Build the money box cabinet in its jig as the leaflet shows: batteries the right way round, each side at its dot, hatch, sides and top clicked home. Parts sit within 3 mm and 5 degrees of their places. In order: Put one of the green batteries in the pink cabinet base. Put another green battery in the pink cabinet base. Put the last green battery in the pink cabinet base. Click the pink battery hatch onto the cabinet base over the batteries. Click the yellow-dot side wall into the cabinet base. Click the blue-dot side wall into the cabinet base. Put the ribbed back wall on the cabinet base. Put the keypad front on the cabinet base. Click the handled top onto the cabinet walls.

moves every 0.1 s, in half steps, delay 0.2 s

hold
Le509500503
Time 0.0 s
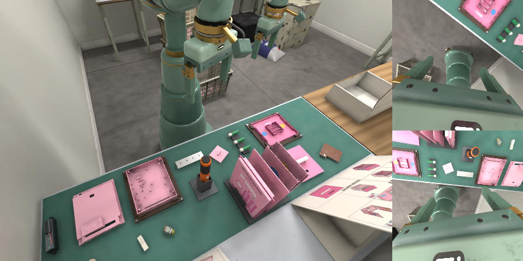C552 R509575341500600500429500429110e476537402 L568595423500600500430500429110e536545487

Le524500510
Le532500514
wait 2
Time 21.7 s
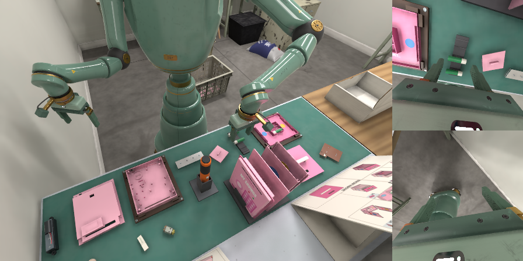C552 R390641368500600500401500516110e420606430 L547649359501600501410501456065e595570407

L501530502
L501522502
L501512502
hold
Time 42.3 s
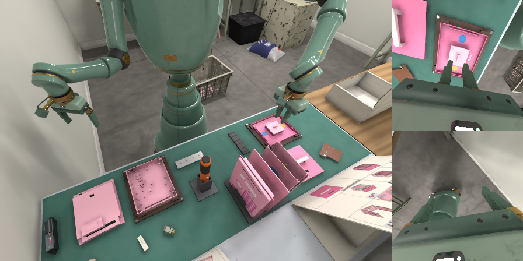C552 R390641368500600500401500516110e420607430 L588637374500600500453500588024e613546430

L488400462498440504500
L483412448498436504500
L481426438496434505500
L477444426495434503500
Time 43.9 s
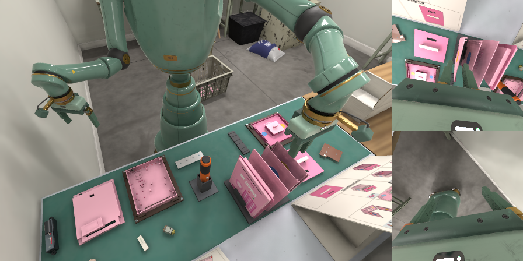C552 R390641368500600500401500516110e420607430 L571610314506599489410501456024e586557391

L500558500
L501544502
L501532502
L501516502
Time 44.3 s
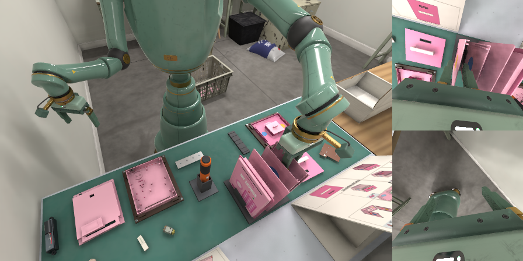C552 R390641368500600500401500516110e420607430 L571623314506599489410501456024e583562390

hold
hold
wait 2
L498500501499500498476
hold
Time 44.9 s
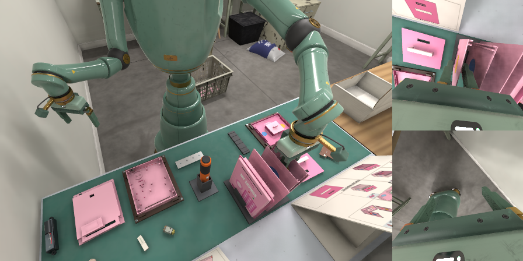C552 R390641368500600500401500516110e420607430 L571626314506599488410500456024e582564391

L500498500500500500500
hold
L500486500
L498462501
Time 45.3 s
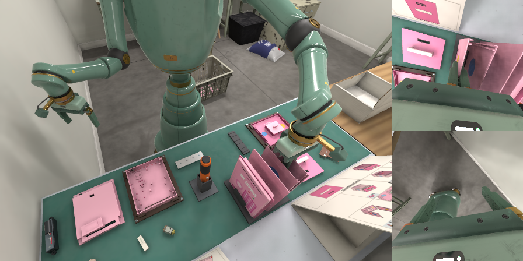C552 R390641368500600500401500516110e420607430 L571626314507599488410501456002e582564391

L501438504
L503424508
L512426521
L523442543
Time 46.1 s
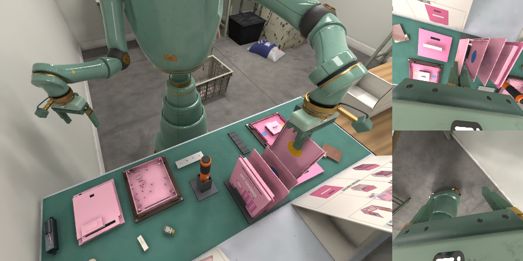C552 R390641368500600500401500516110e420607430 L575607322507599488410501456002e593556398

L552502603
L551502601
L551502601
L552502603
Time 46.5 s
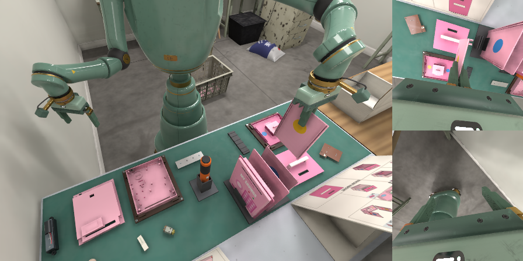C552 R390641368500600500401500516110e420607430 L586607343507599487410501456002e608550417

L552504603
L550506599503500500500
L546512590e505442577
L539524577
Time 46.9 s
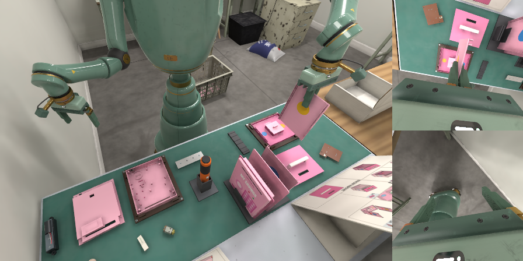C552 R390641368500600500401500516110e420607430 L596608364507599487410501456002e615535437

L528536558
L518546536
L510544518
L503536508
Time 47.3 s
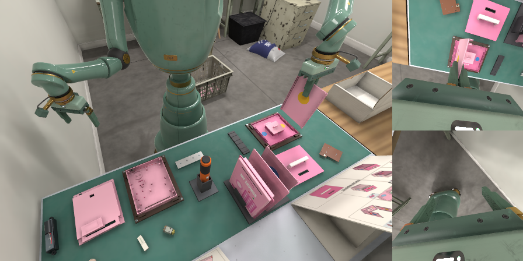C552 R390640369500600500401500516110e420606430 L604613380507599488410501456002e615526449

L500522503
hold
hold
hold
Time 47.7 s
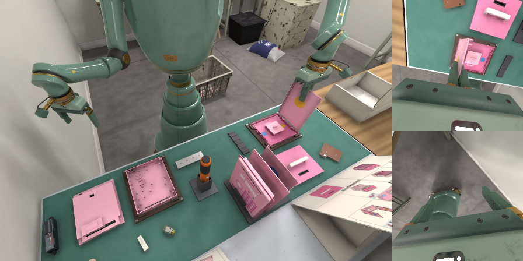C552 R390641368500600500401500516110e420607430 L605620382507599489410501456002e616527448

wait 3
L500500500
L500504500
L500508500
L501510502
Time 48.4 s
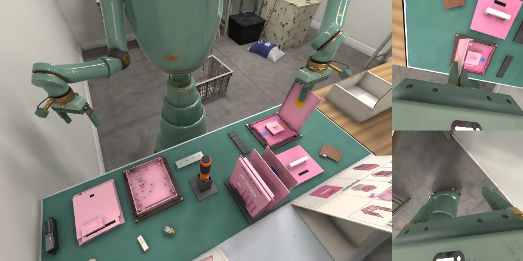C552 R390641368500600500401500516110e420607430 L605621382507599489410501456002e616527448

L501512502
L500512500
L498510501
L498510501
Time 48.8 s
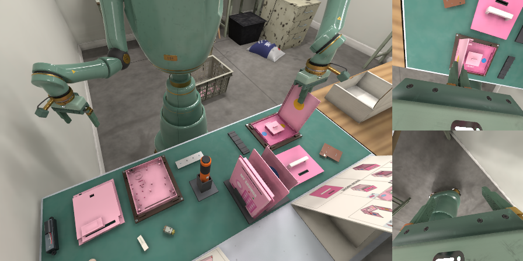C552 R390641368500600500401500516110e420607430 L606623382507599489410501456002e616528447

L500510500
L500510500
L500510500
hold
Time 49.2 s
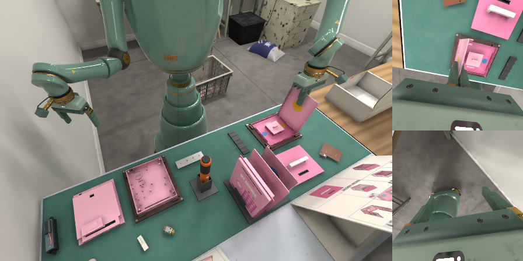C552 R390640368500600500401500516110e420607430 L605625382507599489410501456002e616529446

hold
hold
L500506500503500500523
L500502500
L500498500
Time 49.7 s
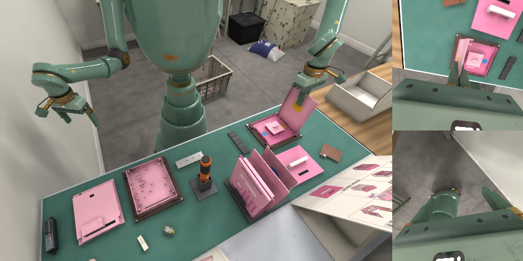C552 R390641369500600500401500516110e420606430 L605626382507599488410501456002e616529446

hold
L500494500
L500490500
L500476500
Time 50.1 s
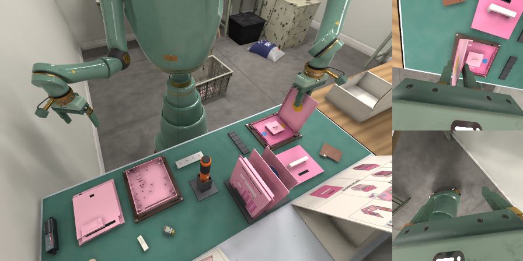C552 R390641368500600500401500516110e420607430 L605626382506599489410501456025e616529445

L501458502
L498438501
L496424498e498480528
L486428480
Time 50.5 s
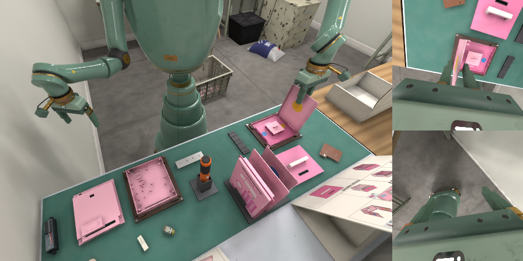C552 R390641368500600500401500516110e420607430 L606621382506599489410501456025e616527447

L476442458
L461464434
L448482415
L441494405
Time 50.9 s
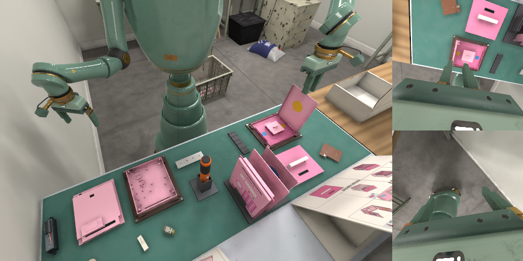C552 R390640369500600500401500516110e420606430 L603606378506599489410501456025e615525449

L441498405
L441500405497500500500
L441500405
L441500405
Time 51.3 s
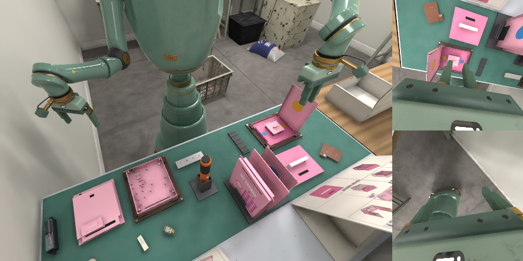C552 R390641368500600500401500516110e420606430 L592604359506599490410501456025e614540431

L440498403
L441500402e433532403
L443500404e427522409
L441502405
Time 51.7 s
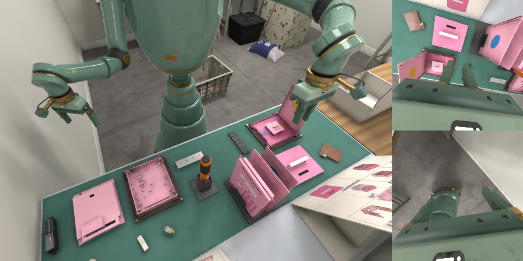C552 R390640368500600500401500516110e420606430 L580604338506599489410501456025e604553411

L443506408
L451518419
L462534439
L480554465
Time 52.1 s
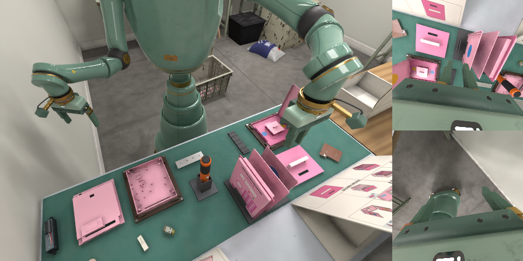C552 R390641368500600500401500516110e420607430 L567605318506599490410501456025e587557392

L495568486
L503570498
L502560499
L500544500
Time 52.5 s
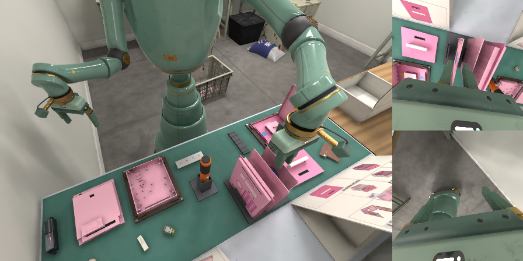C552 R390641368500600500401500516110e420607430 L562615309506599490410501456025e576561386

L501530502
L501516502
hold
L500500500
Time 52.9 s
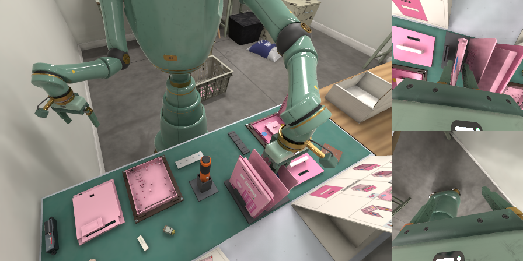C552 R390641368500600500401500516110e420607430 L562626309506599489410501456025e574565386

hold
hold
L501498502500500500476
hold
hold
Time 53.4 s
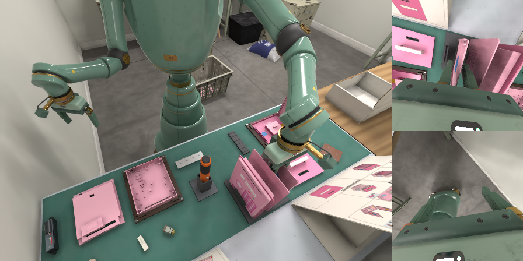C552 R390641368500600500401500516110e420607430 L562626309506599489410501456024e574566386

hold
L500496500
L500478500
L498454501
L501432504
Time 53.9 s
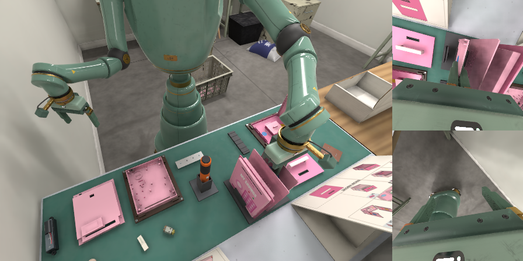C552 R390641368500600500401500516110e420607430 L562626309506599489410501456002e574565386

L501424509
L506434525
L510450549
L515472575
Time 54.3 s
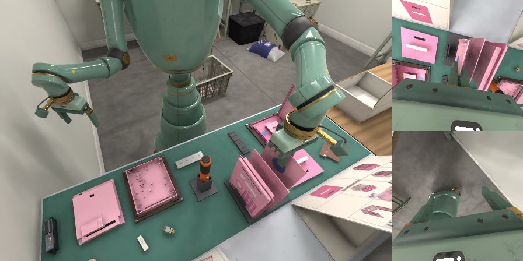C552 R390641368500600500401500516110e420607430 L562612310506599488410501456002e577561386

L519486594
L519496604
L518502607
L520504606
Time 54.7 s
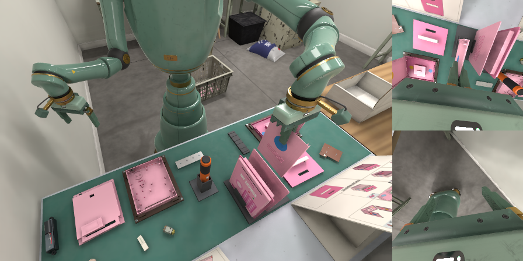C552 R390641368500600500401500516110e420607430 L565607326507599487410501456002e591559396

L520504606
L518508602
L517514598
L516524582
